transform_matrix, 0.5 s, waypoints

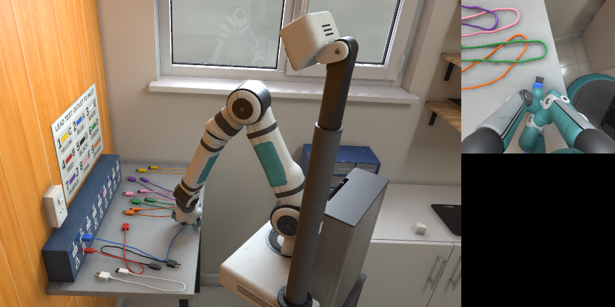R 492 -11 21, 34 -40 -85, -76 41 -50, 23, tips 0 24 109, -23 9 81, 16 20 147, 4 -8 128, -25 -9 147. Base. Camera -285 824 944, 51 -71 -48, -80 -60 5
matrix: -0.553 -0.761 0.340 0.492 -0.817 0.414 -0.402 -0.011 0.165 -0.500 -0.850 0.021; gripper: 0.023; thumb: 0.000 0.024 0.109; index: -0.023 0.009 0.081; middle: 0.016 0.020 0.147; ring: 0.004 -0.008 0.128; little: -0.025 -0.009 0.147
base: 0.000 0.000 0.000

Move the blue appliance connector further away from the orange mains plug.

matrix: -0.546 -0.763 0.345 0.491 -0.822 0.409 -0.396 -0.008 0.161 -0.500 -0.851 0.036; gripper: 0.034; thumb: 0.000 0.028 0.100; index: -0.020 0.007 0.094; middle: 0.017 0.027 0.147; ring: 0.009 -0.011 0.122; little: -0.026 -0.009 0.147
